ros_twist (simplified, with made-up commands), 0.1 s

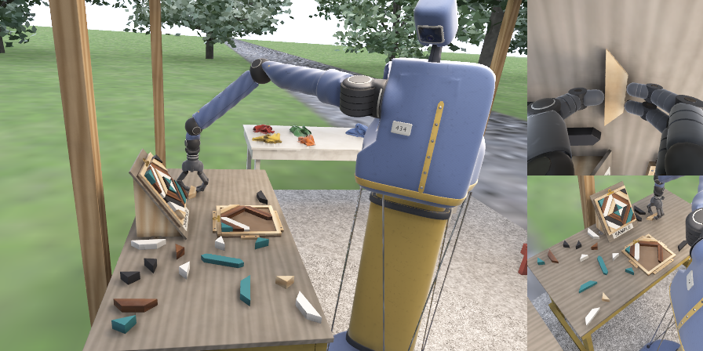R 48 -1052 863, 0 0 -100, -56 83 0, 32, tips 0 -28 158, 15 27 160, -15 27 160. Base. Camera 1479 120 1659, -83 -44 -35, -49 87 6

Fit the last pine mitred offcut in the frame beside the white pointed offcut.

twist: {linear: {x: 0.002, y: -0.002, z: -0.006}, angular: {x: 0.00, y: 0.00, z: 0.00}}
gripper: {position: 0.023}
thumb: {thumb_x: 0.000, thumb_y: 0.000, thumb_z: 0.000}
index: {index_x: 0.000, index_y: 0.000, index_z: 0.000}
middle: {middle_x: 0.000, middle_y: 0.000, middle_z: 0.000}
cmd_vel: {linear: {x: 0.000, y: 0.000}, angular: {z: 0.00}}
